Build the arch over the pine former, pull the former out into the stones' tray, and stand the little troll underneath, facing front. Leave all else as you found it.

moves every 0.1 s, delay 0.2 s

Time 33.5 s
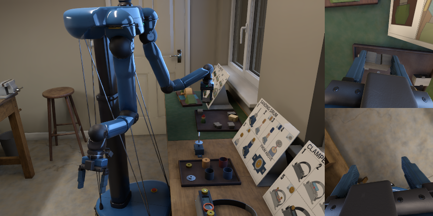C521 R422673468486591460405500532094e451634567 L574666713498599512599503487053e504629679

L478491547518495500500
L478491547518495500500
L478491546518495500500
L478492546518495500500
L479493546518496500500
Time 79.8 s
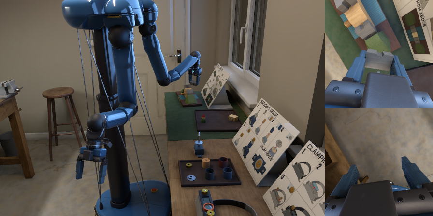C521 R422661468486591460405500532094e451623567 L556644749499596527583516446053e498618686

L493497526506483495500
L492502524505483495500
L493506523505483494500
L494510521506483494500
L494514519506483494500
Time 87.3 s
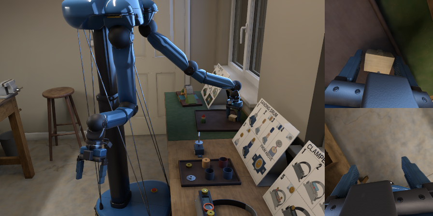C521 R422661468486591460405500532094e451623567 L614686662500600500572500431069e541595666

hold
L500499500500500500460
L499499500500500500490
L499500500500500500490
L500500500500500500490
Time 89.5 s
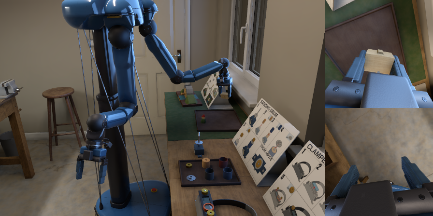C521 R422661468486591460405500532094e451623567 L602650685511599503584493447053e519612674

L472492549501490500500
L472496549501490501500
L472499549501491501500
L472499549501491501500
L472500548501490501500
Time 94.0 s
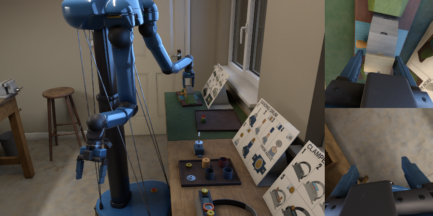C521 R422661468486591460405500532094e451623567 L548663781499600500599501510066e506605714

L498466474502512494500
L496473469503515493500
L495484469503516492476
L493494473503517493500
L492500479503517494500
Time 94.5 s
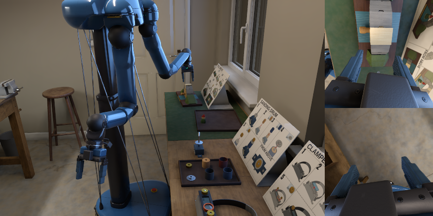C521 R422661468486591460405500532094e451623567 L547647770509600503599491491066e501611706

L492505483503517494500
L491508485503517494500
L490511486504518495500
L490512487505518495500
L490512491505517495500
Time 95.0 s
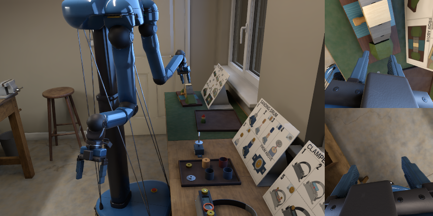C521 R422661468486591460405500532094e451623567 L542648760522597504589481459042e491618694

L491513496505517496500
L492513501505517497500
L492513504505517497500
L492512508506518498500
L492512512506518499500
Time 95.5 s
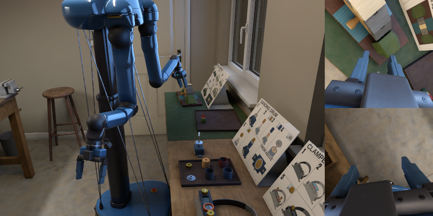C521 R422661468486591460405500532094e451623567 L537655757532595504569480430042e485621686

L493512516506517499500
L494512519507517499500
L494511522507517499500
L494511523507517500500
L495510525507517501500
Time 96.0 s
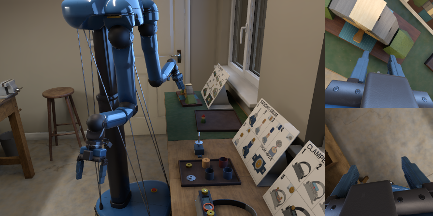C521 R422661468486591460405500532094e451623567 L534662765536593504541488410042e484620689

L495510526506516501500
L496508522505513501500
L497506515504509500500
L498503508503505500500
hold
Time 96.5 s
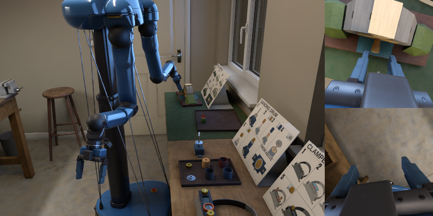C521 R422661468486591460405500532094e451623567 L531668778536593503514498401042e486617699

hold
hold
hold
hold
L502504500
L504510500
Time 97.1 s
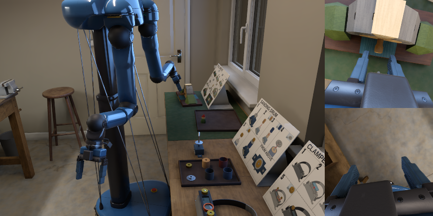C521 R422661468486591460405500532094e451623567 L531668779537593504511500401042e486616700

L506515500
L507517501
L507516501499500500500
L506515501
L505512501
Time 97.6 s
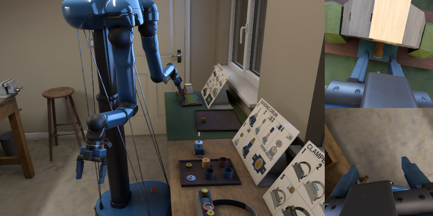C521 R422661468486591460405500532094e451623567 L534674779537593504511500401042e487616701

L504508500
L502504500
L500501500
hold
L499500500500500499460
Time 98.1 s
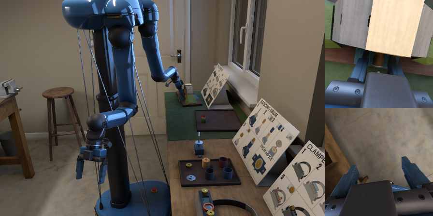C521 R422661468486591460405500532094e451623567 L536680780536593503511499401042e488615703

L500500500500500499460
L500500500500500500460
hold
L500499500500500500470
hold
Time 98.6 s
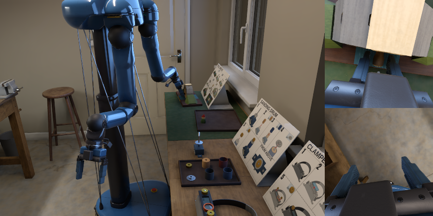C521 R422661468486591460405500532094e451623567 L536680780537593503511499401030e488615703

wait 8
L497499499
L492499498
L488499498
L485499498
L483499498
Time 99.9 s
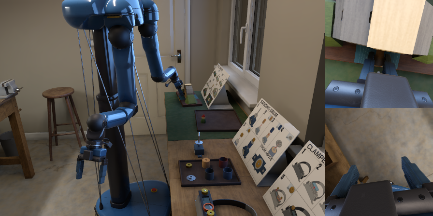C521 R422661468486591460405500532094e451623567 L534680780537593504511499401021e487616702

L483499497
L483499498
L484499498
L485499498
L487499498
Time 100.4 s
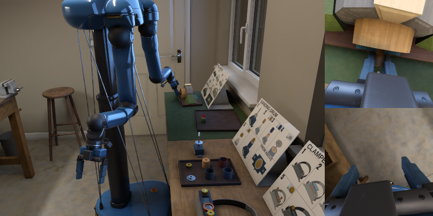C521 R422661468486591460405500532094e451623567 L526680779537593503511499401021e484617700

L493499499
hold
L500499500
hold
L500497500
L499487499
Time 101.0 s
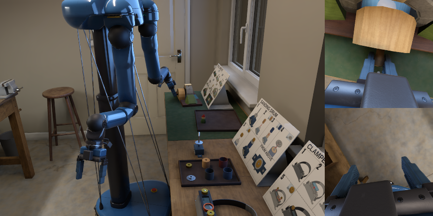C521 R422661468486591460405500532094e451623567 L520680778537593503511499401021e482618698

L497475496
L495464487
L494458477501501500500
L494457470
L495459465501500499500
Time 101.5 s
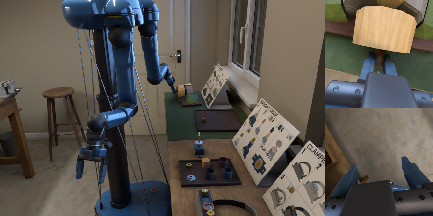C521 R422661468486591460405500532094e451623567 L519670776537593504511500401021e482619695

L498461463
L503464461500500499500
L512470459500500498500
L521477457
L530486458499501498500
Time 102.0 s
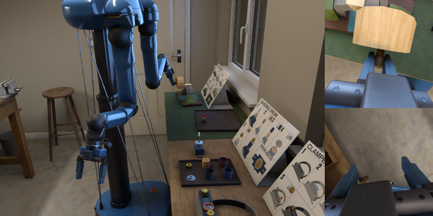C521 R422661468486591460405500532094e451623567 L517648757537593506511502401021e479622680

L536494460498500498500
L540500463498500498500
L542503465498501497500
L543504466498500497500
L543504466498500497500
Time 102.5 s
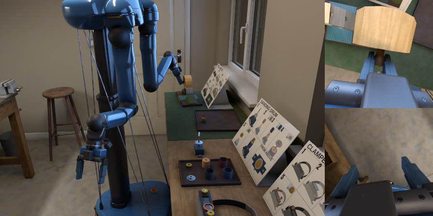C521 R422661468486591460405500532094e451623567 L533642735539592505511501401021e476623668

L544504465498500497500
L544504465498500497500
L543505465498501497500
L542508465498501498500
L541511465
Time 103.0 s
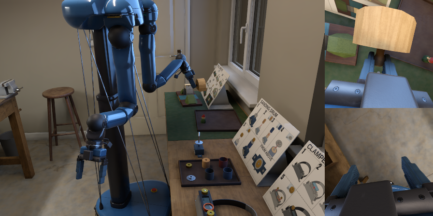C521 R422661468486591460405500532094e451623567 L556644716542591503512498401021e475623667

L540514465
L538519465
L536522466500500500500
L534526467500500502500
L532529468501501502500
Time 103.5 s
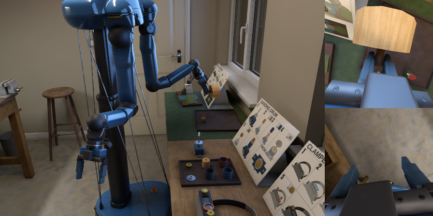C521 R422661468486591460405500532094e451623567 L577651696543590501511496401021e480623670

L529531469501501502500
L527530471501501502500
L522524476501501502500
L516518482501500501500
L508509490
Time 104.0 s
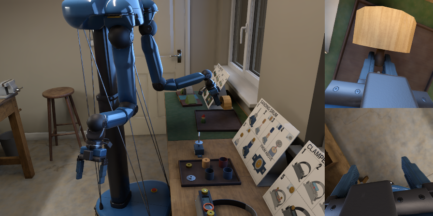C521 R422661468486591460405500532094e451623567 L594667679538592503510499401021e492621670

hold
L500499500
hold
L500500500
L500506500
